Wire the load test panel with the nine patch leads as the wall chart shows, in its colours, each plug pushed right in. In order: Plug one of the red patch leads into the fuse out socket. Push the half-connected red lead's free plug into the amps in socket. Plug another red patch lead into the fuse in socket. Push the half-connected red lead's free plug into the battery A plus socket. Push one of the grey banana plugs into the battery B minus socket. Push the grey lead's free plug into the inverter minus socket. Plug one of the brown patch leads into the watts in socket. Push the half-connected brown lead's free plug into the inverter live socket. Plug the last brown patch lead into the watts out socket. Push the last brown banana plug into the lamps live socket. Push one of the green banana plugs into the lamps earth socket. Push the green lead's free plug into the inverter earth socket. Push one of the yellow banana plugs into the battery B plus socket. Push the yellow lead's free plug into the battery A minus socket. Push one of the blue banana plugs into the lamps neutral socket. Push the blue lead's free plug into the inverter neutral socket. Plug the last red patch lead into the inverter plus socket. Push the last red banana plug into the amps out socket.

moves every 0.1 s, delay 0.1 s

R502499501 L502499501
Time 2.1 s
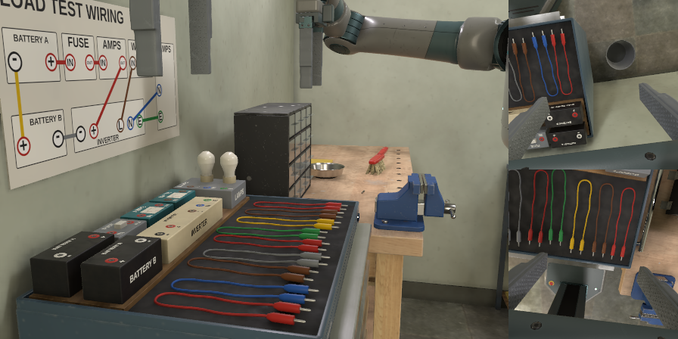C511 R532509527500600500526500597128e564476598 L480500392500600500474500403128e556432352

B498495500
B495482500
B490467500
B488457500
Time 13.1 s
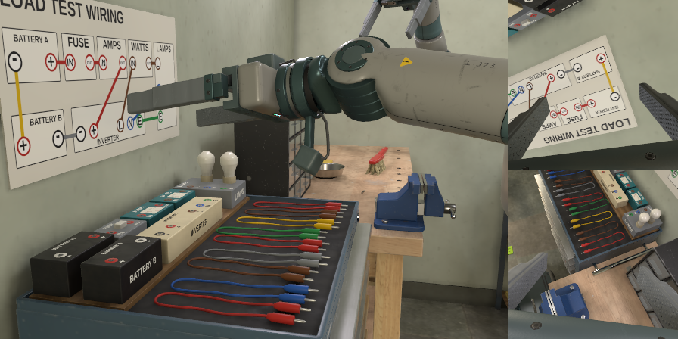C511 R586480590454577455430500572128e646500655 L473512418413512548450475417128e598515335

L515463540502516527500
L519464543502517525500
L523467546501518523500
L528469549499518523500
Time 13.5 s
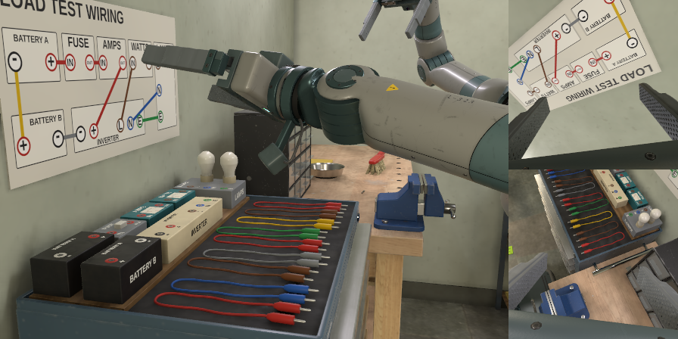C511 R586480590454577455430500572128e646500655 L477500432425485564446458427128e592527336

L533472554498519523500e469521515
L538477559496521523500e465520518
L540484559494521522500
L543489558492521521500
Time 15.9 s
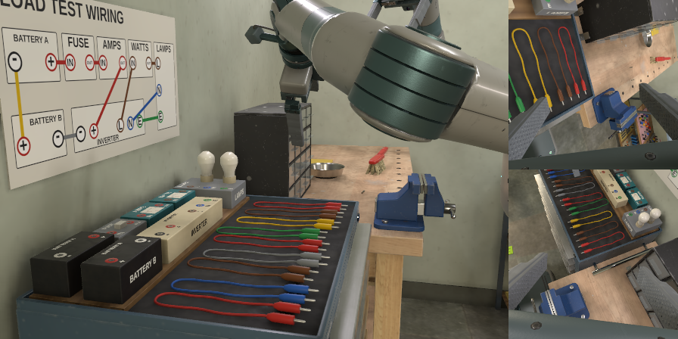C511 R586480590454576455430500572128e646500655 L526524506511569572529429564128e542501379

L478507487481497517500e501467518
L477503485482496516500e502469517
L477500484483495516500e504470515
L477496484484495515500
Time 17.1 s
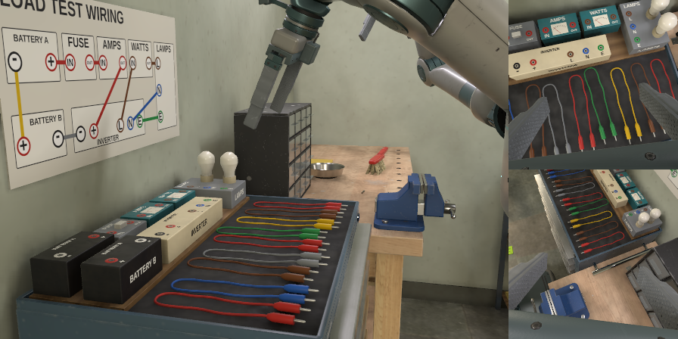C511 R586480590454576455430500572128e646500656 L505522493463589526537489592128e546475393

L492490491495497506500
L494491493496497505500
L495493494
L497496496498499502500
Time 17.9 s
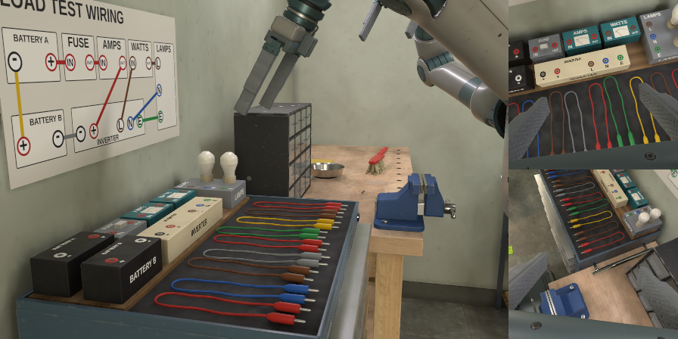C511 R586480590454576455430500572128e646500655 L500518489453587516533500594128e548470395

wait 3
L501499498
hold
L502498498
hold
hold
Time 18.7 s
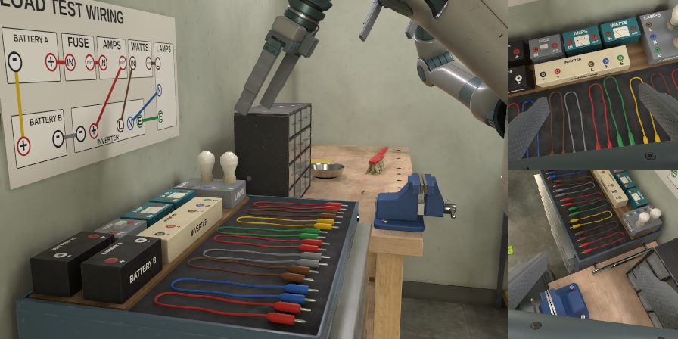C511 R586480590454576455430500572128e646500655 L501518489453587517533500594128e548470394

hold
L502504497499500498495
L505510496498500495481
L509520494496500490500
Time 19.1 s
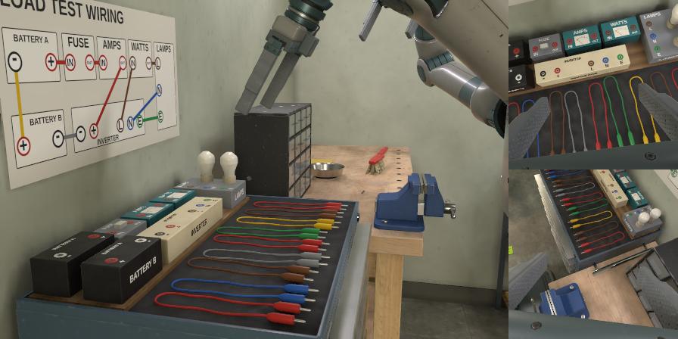C511 R586480590454576455430500572128e646500655 L501518489454587516533500594111e548470394

L513530493495500485477
L518542490492500479500e486513512
L521550488491500474476e483517514
L525556486489500471500
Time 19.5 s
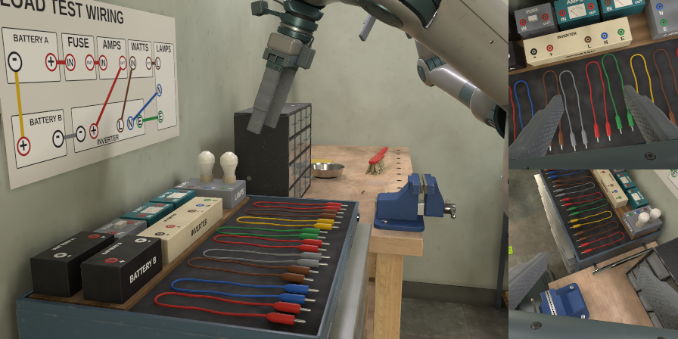C511 R586480590454576455430500572128e646500655 L505529486471595510533500594071e545473396

L526557486489499469478
L528558485489500469500
L528557485489500469486
L529555484489500470500
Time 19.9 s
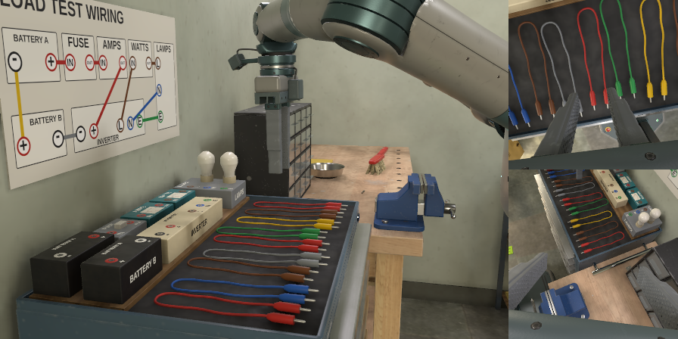C511 R586480590454576455430500572128e646500655 L514549482507600497533500595027e538482402

L529551484490500471495
L527544484491500476500
L523536486493500480500e488528511
L518525490495500487500
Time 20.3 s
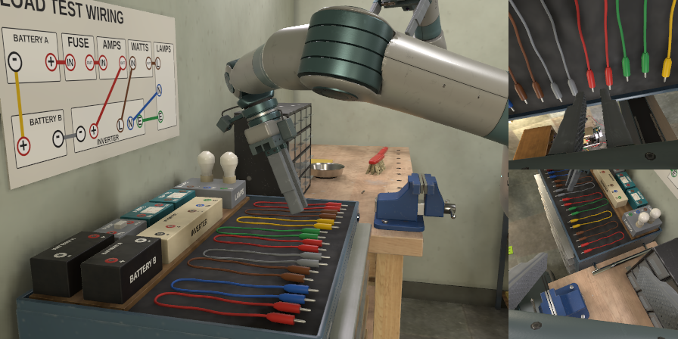C511 R586480590454576455430500572128e646500655 L523567477538591486533501594021e531495407

L513516492497500492500
L507508495
hold
hold
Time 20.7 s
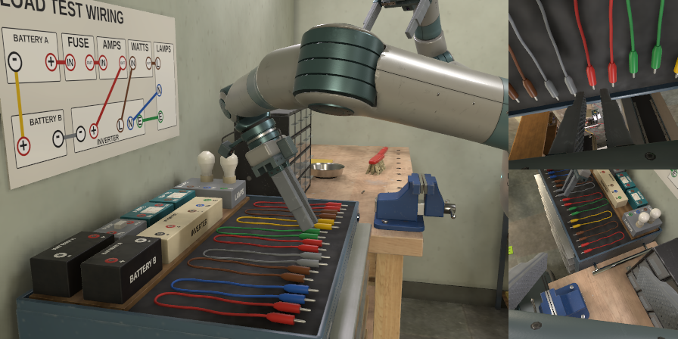C511 R586480590454576455430500572128e646500655 L527572475547587483533501594021e529500409

hold
L501504499
L501509499
L501516499
L501520499
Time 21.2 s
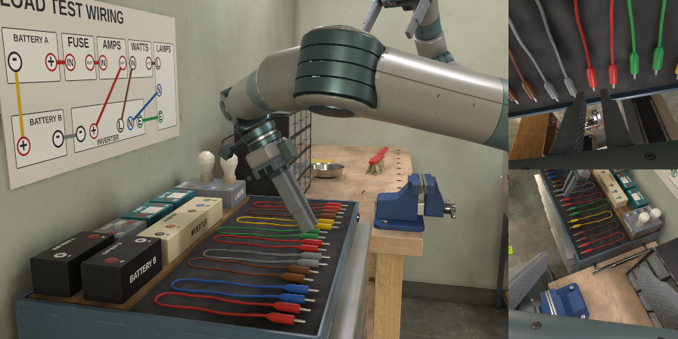C511 R586480590454576455430500572128e646500655 L527574475547587483533501594021e529501409

L501521499
L501518499
L501513499
L500508499
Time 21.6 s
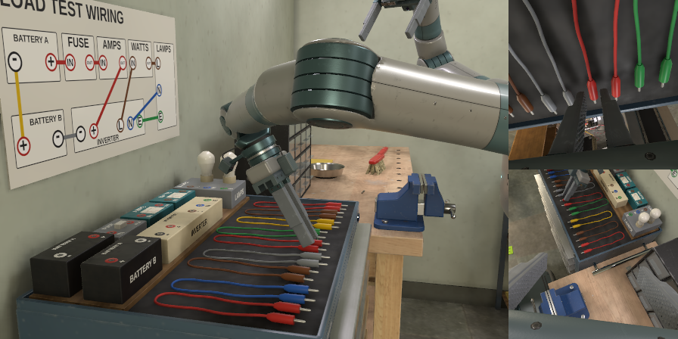C511 R586480590454576455430500572128e646500655 L527581475547587483533501594021e528504409

hold
hold
L501500499
L501500499500500500479
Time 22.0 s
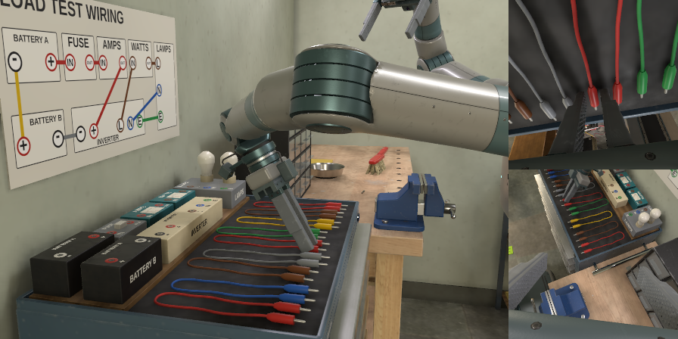C511 R586480590454576455430500572128e646500655 L527583475547587483533501594021e527506409

hold
hold
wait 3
L501495499
L500491499
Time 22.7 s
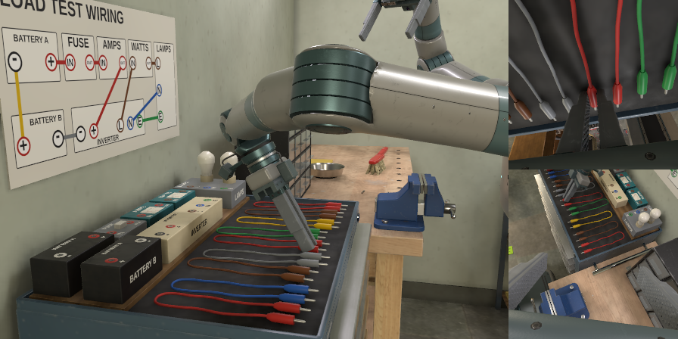C511 R586480590454576455430500572128e646500655 L527583475547587483533501594012e527506409

L496484500501499503500
L490480500503498506500
L480475501504496512500
L471473502506495517500
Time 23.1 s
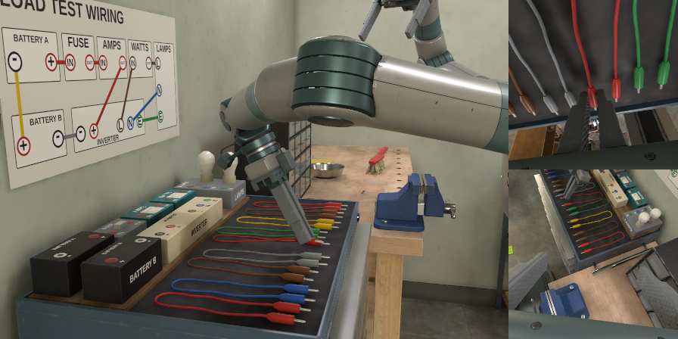C511 R586480590454576455430500572128e646500655 L525578475543589485532501595012e528503408

L461474504507494523500
L453475505508493527500e513476483
L448477505508492531500e513476485
L445477505507491532500
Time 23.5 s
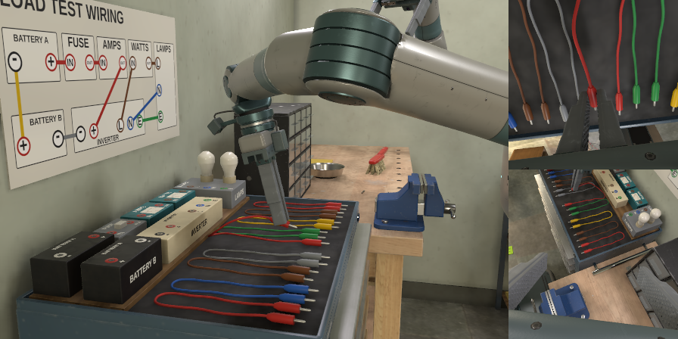C511 R586480590454576455430500572128e646500655 L511570477519598495524501597012e532496403

L444477504507491533500
L444477504506492533500
L443480503505492534500
L442482503504492534500
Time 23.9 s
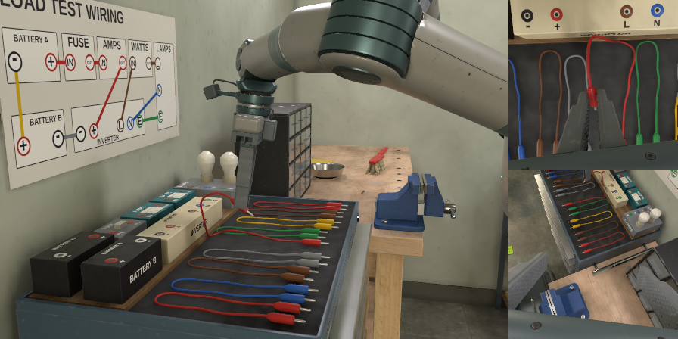C511 R586480590454576455430500572128e646500655 L492562478481598502514501599012e536489398

L441487503503491534500e500496504
L441490503503491534500e497499509
L441493502502491534500
L442494501501492534500
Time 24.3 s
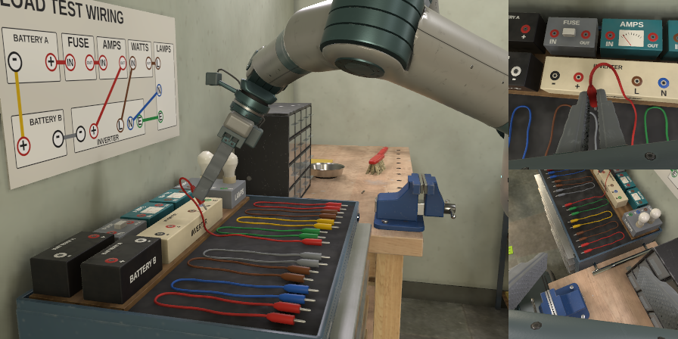C511 R586480590454576455430500572128e646500655 L472558479445584501503501600012e537487399

L443495502500493531500
L446498501500494528500e485519524
L451501501499495522500
L459505500499496516500
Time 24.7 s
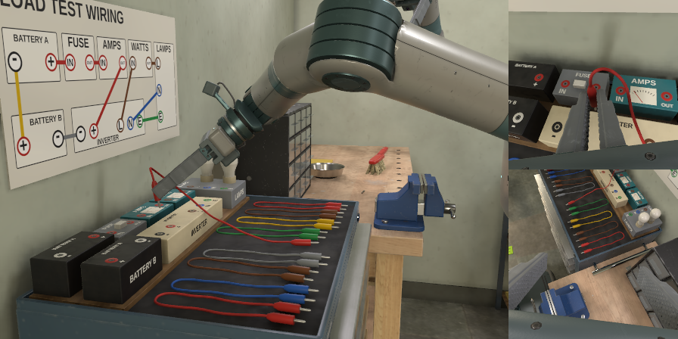C511 R586480590454576455430500572128e646500655 L452557480420560495494500600012e533492405

L470508499499497510500
L480510498
L489509498
L494506499500500501500
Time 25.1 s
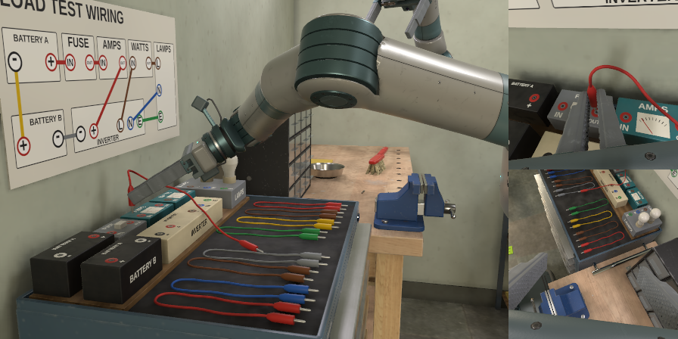C511 R586480590454576455430500572128e646500655 L442559480414550492491500600012e529497410

hold
L500501499
hold
hold
L501501498
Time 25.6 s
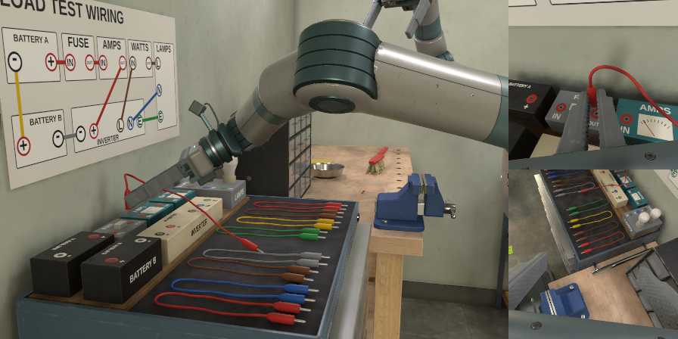C511 R586480590454576455430500572128e646500655 L440561480414550492491500600012e529499411

L500503499
L500506499
L500508499
L501511499e497506505
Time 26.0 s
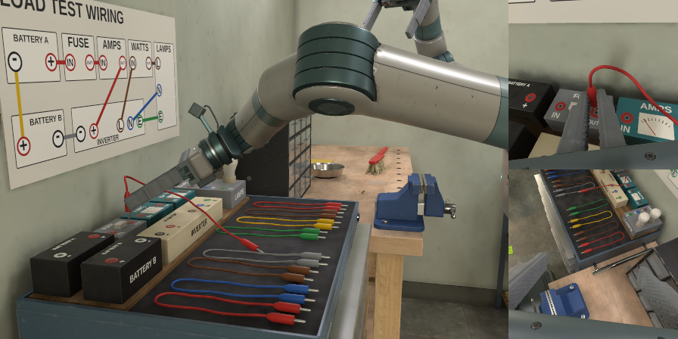C511 R586480590454576455430500572128e646500655 L440562480414550492491501600012e528499411

L501513499e497507505
L501514499e497508504
L501515499e497510503
L501515499e497509503
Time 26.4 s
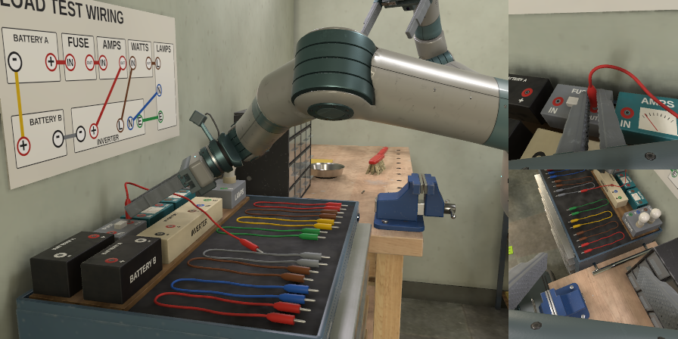C511 R587480590454576455430500572128e646500655 L440566480413549492491501600012e528501412

L500514499
L500513498
L500509498
L500504498
L500499498
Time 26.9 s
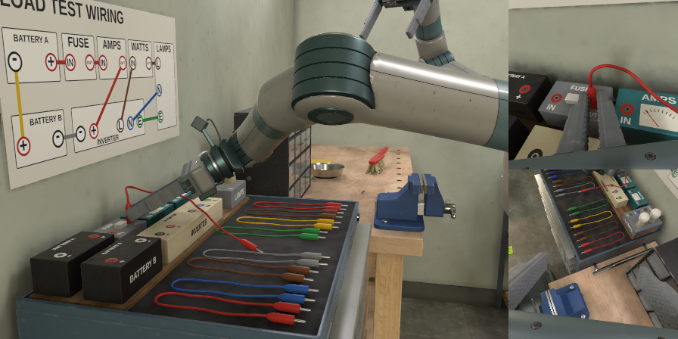C511 R587480590454576455430500572128e646500655 L440567480413548492491500600012e527503412

L500498499
hold
L501498499
hold
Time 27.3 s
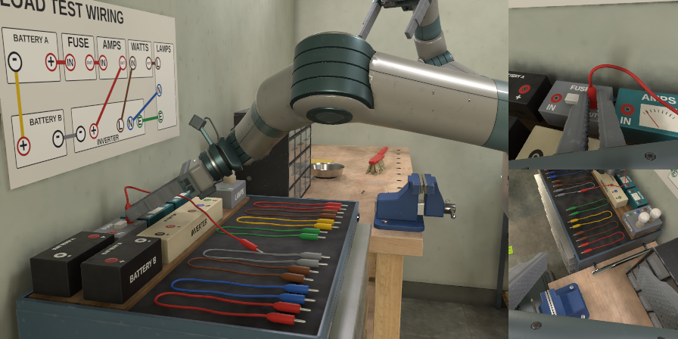C511 R586480590454577455430500572128e646500655 L440567480414550492491501600012e527502412

hold
L501498499501500500514
L501498499501500500510
hold
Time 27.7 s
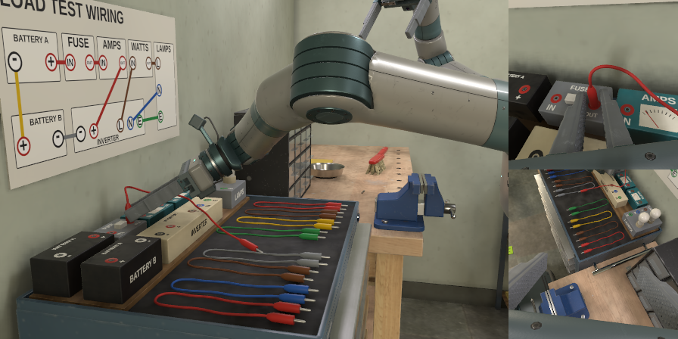C511 R586480590454576455430500572128e646500655 L440567480414550492491500600026e527502412

hold
L501499498
L503496499
L507493499
L514488500500501499500
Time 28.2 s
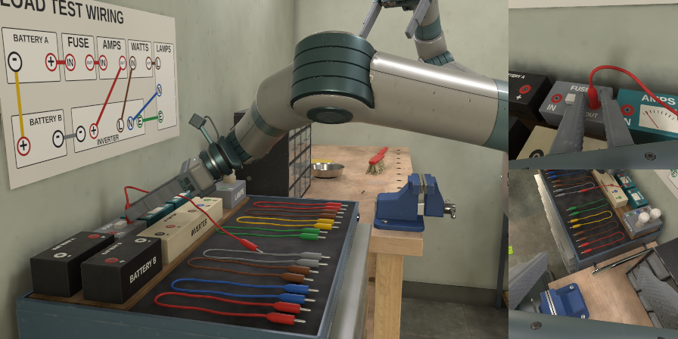C511 R586480590454576455430500572128e646500655 L441566480414550492491500600022e528502411

L521485500500501496500
L528483499500502491500e508479492
L533483498501503485500e511475489
L537487497501504478500
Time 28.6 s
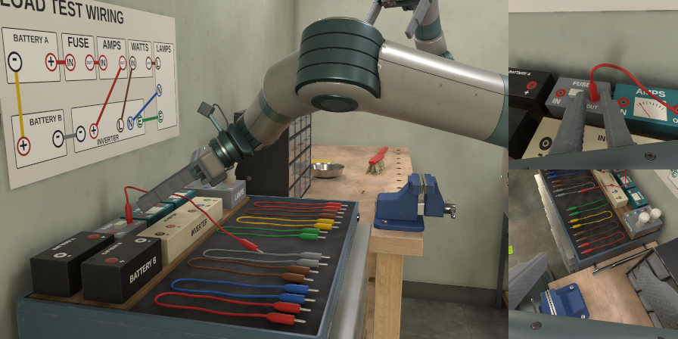C511 R586480590454576455430500572128e646500655 L448562481417555494493500600022e529498409

L540493497501505472500
L541497496500506468500
L542500496500507465500
L543502495500507464500
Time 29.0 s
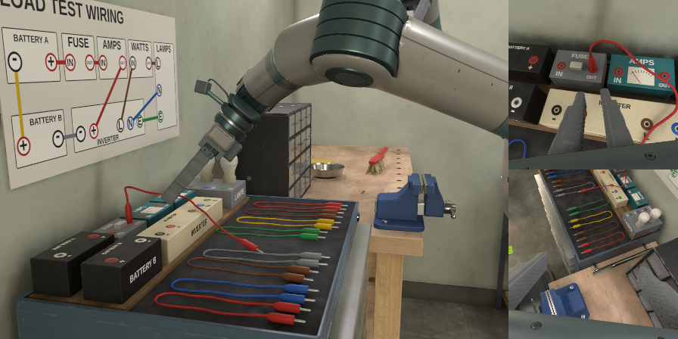C511 R586480590454576455430500572128e646500655 L461560480438578498499501600022e534490404

L544502496499507463500
L544504495498507463500
L543507495497508463500
L541511495497508464500
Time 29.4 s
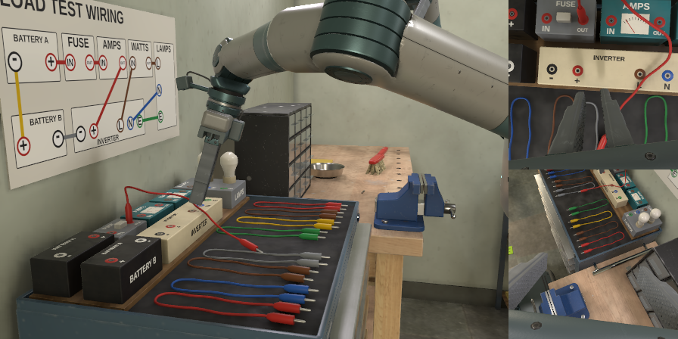C511 R586480590454576455430500572128e646500655 L475561478475597501507501600022e534489403

L539514494496508464500
L537517493495507465500
L535519494495506467500e484523534
L530518494495505472500
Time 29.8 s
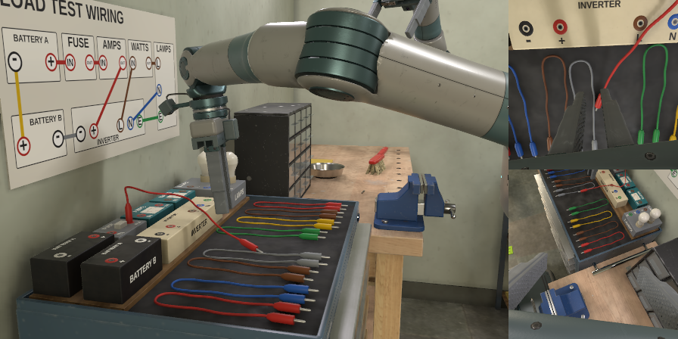C511 R586480590454576455430500572128e646500655 L488566477517598496517501599022e530495410

L525515495495505477500
L519511495496504484500
L514509496497502490500
hold
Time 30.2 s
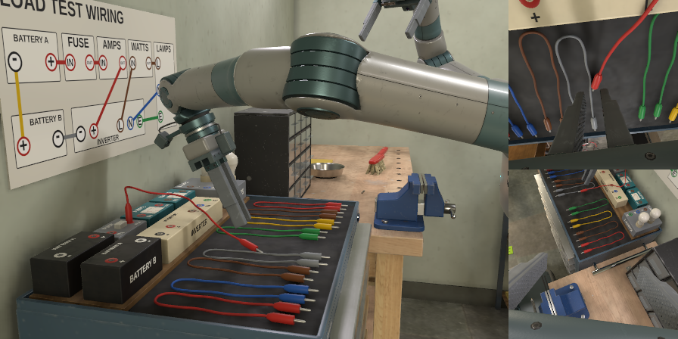C511 R586480590454576455430500572128e646500655 L496571476541590490522500597022e526502419

hold
hold
hold
L501501499501504502500
L502503500502509504500
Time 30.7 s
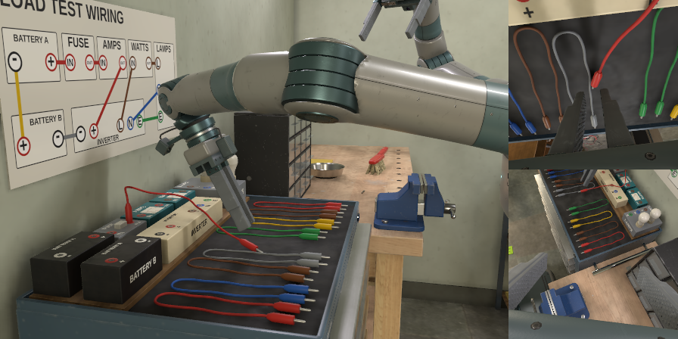C511 R586480590454576455430500572128e646500655 L497572475544589489523501597022e526503420

L503505500503516507500
L504507501504521510500
L504510502504521510500
L504512502504518508500
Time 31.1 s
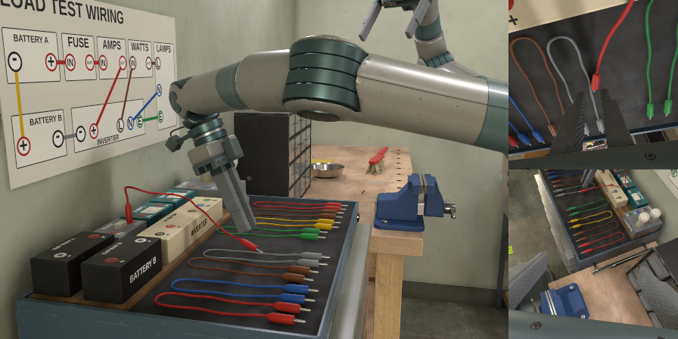C511 R586480590454576455430500572128e646500655 L498574476536592486537500593022e526502418

L503515501503511505500
L501517499
L501515499501502501500
L500511499
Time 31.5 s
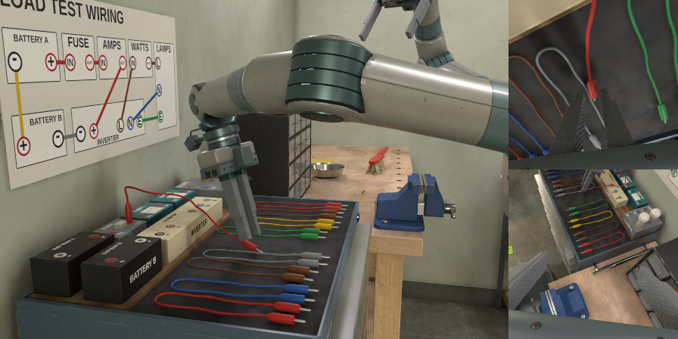C511 R586480590454576455430500572128e646500655 L499579476526595484552501586022e526503416

L501506499
L501502499500500500479
hold
hold
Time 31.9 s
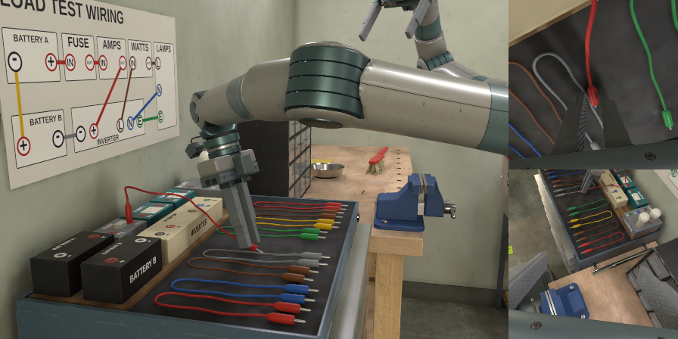C511 R586480590454576455430500572128e646500655 L499582476525595484552500585012e526505415

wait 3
L501496499
L501491499
L499481500502500503500
L496472500504500506500
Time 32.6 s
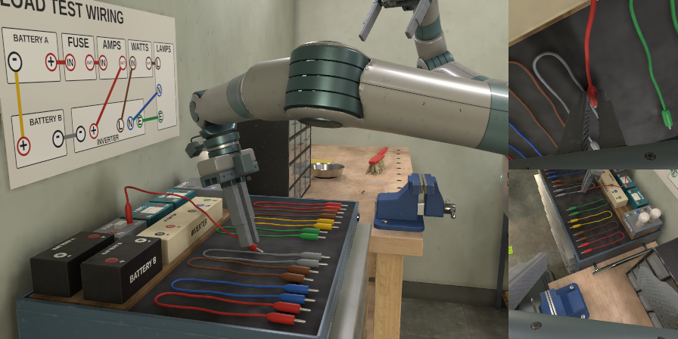C511 R586480590454576455430500572128e646500655 L499581476526595484552501585012e526504416

L490460502507500511500
L486452503510501516500e513473478
L480447505513501521500e517471471
L475445508516502525500e519474466
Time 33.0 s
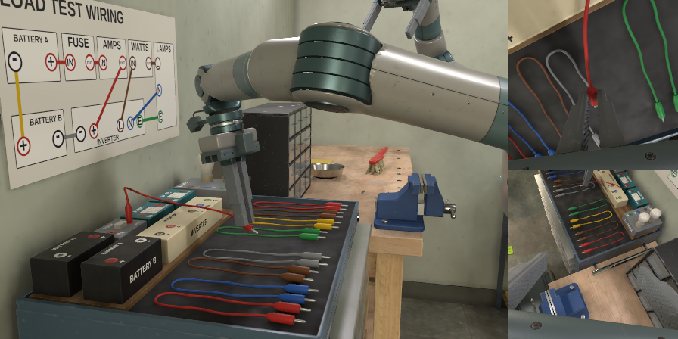C511 R586480590454576455430500572128e646500655 L496569477515598490553501585012e529497410

L468450509518502527500e518483465
L461456511519502529500e516492466
L452467513520502529500e512503469
L445475514520502529500
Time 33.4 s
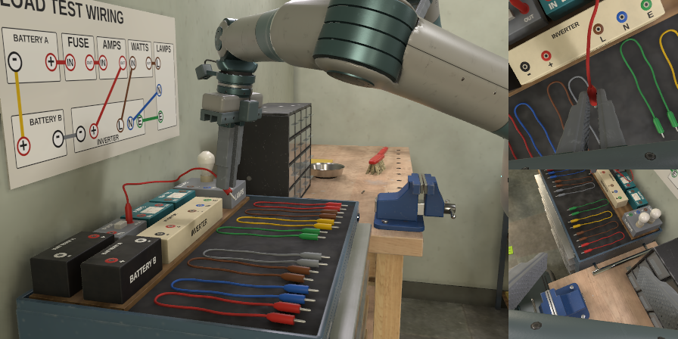C511 R587480590454576455430500572128e646500655 L485552481484598509554501584012e535490399

L440485516520502529500
L437493516520502529500
L439501515519501527500
L444508514518501525500e495535489
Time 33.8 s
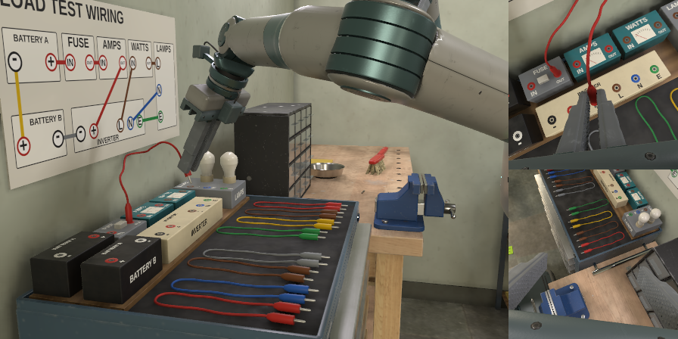C511 R586480590454576455430500572128e646500655 L465546486454583531556501583012e537495391

L454516511514501520500
L465522509511501516500
L477526506507501510500
L486527504
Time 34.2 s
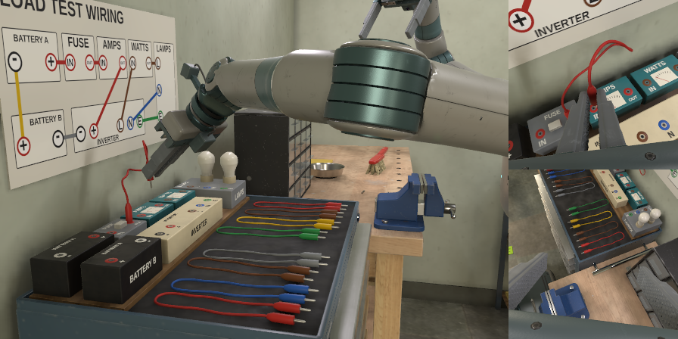C511 R586480590454576455430500572128e646500656 L448550490436563544557500582012e536506388

L492524502502500502500
L497519501501500501500
L499513500
L501508499
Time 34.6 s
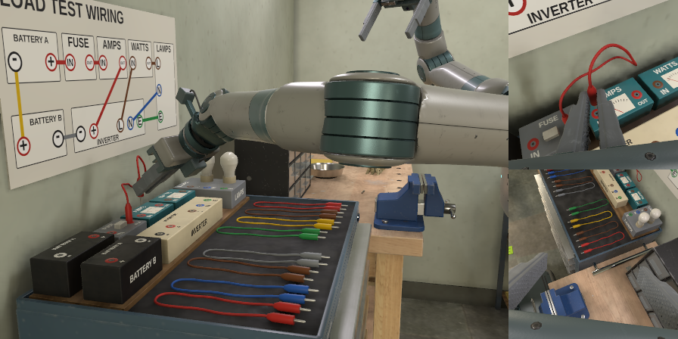C511 R586480590454576455430500572128e646500656 L444558492433558547557500582012e534513388

L501504499
hold
hold
hold
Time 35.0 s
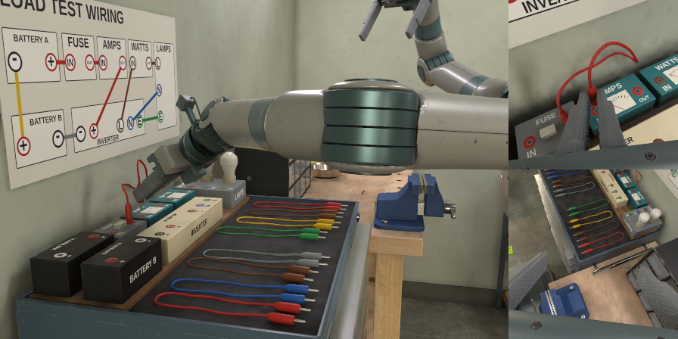C511 R586480590454576455430500572128e646500656 L444561492433558547557500582012e534515388

L501501499
L501503499
L501506499
L500508499e499502502
L501511500
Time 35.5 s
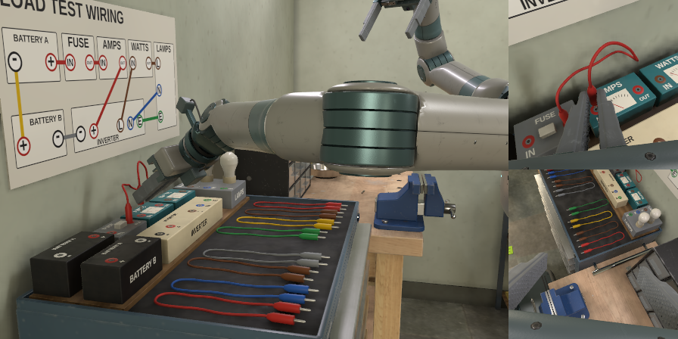C511 R586480590454576455430500572128e646500656 L444562492433558547557500582012e534516388

L501512500
L501514500
L501515499
L501515499
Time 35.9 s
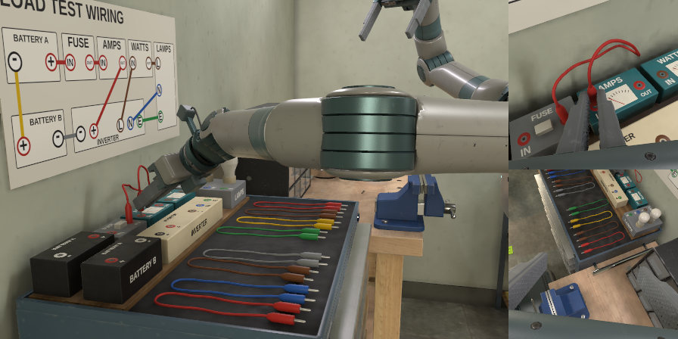C511 R586480590454576455430500572128e646500655 L444565492433558547557500582012e534517388

L501514499
hold
hold
L501504499
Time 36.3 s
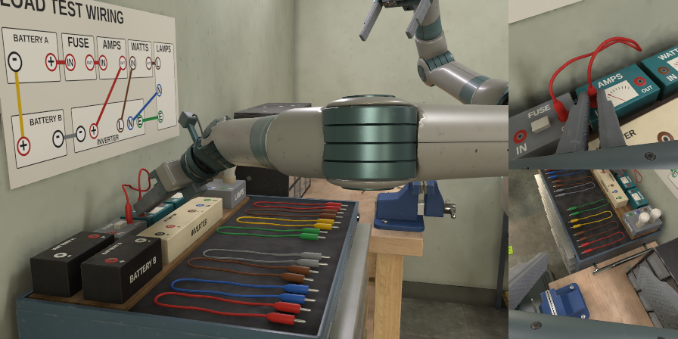C511 R587480590454576455430500572128e646500655 L444567492432556547557500582012e534519388

L501499499
L501498499
hold
hold
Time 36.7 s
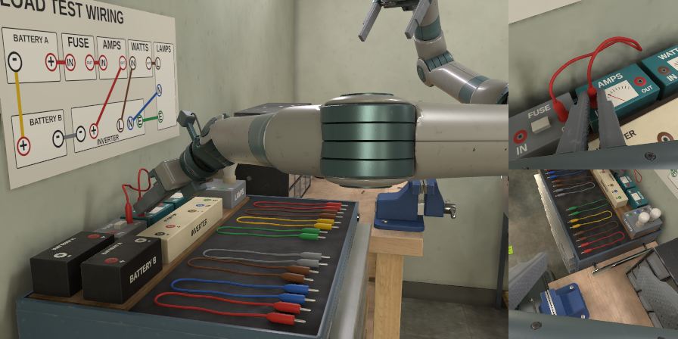C511 R586480590454577455430500572128e646500655 L444567492433558547557500582012e534519388

hold
hold
L501498499500500500514
L501498499500500500510
